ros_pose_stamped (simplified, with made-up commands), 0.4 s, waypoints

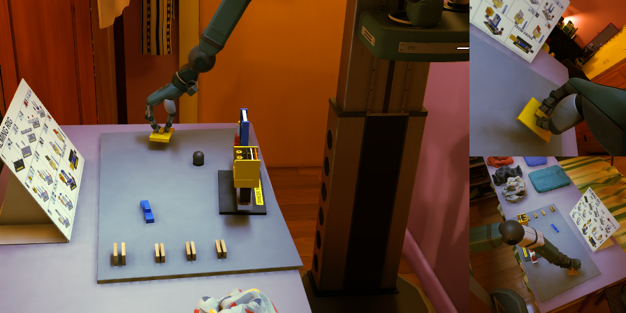R -59 -640 66, 3 0 -100, -25 -97 0, 8, tips 15 30 124, 24 53 125, 6 54 125. Base. Camera 1690 -646 885, -88 11 -46, 11 99 4
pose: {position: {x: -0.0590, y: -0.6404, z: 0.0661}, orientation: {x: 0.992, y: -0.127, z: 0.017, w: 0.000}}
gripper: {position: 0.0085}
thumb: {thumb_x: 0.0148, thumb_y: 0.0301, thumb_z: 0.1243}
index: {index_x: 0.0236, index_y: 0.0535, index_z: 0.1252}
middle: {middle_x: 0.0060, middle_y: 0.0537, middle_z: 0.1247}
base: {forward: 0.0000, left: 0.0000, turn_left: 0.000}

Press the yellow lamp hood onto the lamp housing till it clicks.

pose: {position: {x: -0.0591, y: -0.6409, z: 0.0671}, orientation: {x: 0.992, y: -0.126, z: 0.017, w: 0.004}}
gripper: {position: 0.0000}
thumb: {thumb_x: 0.0167, thumb_y: 0.0441, thumb_z: 0.1205}
index: {index_x: 0.0221, index_y: 0.0475, index_z: 0.1234}
middle: {middle_x: 0.0056, middle_y: 0.0481, middle_z: 0.1218}
base: {forward: 0.0001, left: 0.0000, turn_left: 0.001}
